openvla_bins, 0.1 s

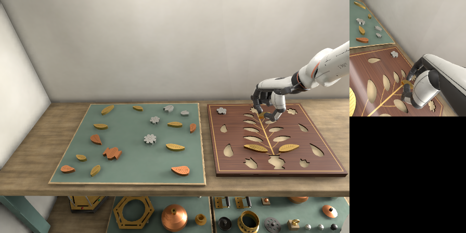R 341 -6 847, 0 77 63, -41 -58 70, 4, tips 24 47 155, 26 82 157, 9 64 89, -15 61 80, -32 59 73. Base. Camera 605, -4 -76 -65

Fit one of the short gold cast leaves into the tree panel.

136 130 128 128 133 132 0 128 128 128 128 128 128 128 128 128 128 128 128 128 128 128 128 128 128
